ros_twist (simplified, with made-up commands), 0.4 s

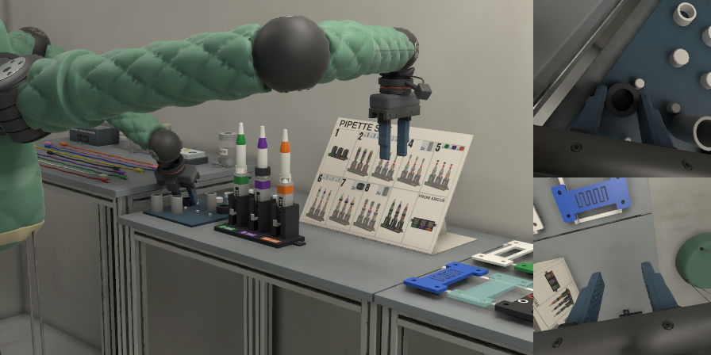R 731 -547 273, 0 0 -100, -100 -7 0, 46. L 774 248 26, 51 27 -82, 46 -89 0, 37. Camera -619 -1731 591, 64 74 -20, 76 -65 0

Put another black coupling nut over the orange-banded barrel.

right_twist: {linear: {x: 0.000, y: 0.000, z: 0.000}, angular: {x: 0.00, y: 0.00, z: 0.00}}
right_gripper: {position: 0.046}
left_twist: {linear: {x: 0.001, y: -0.002, z: 0.083}, angular: {x: 0.00, y: 0.00, z: 0.00}}
left_gripper: {position: 0.001}
